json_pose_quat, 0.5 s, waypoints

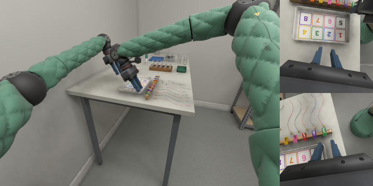R 714 -257 52, -34 -41 -85, -77 64 0, 28. L 925 -196 86, -35 -32 -88, -67 74 0, 28. Camera 148 -37 344, 82 -32 -47, -37 -93 0
{"right": {"position": [0.714, -0.257, 0.052], "rotation": [0.248, 0.409, -0.870, 0.116], "gripper": 0.028}, "left": {"position": [0.925, -0.196, 0.086], "rotation": [0.227, 0.349, -0.905, 0.090], "gripper": 0.028}}

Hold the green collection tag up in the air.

{"right": {"position": [0.695, -0.281, 0.031], "rotation": [0.251, 0.413, -0.868, 0.119]}, "left": {"position": [0.925, -0.196, 0.085]}}
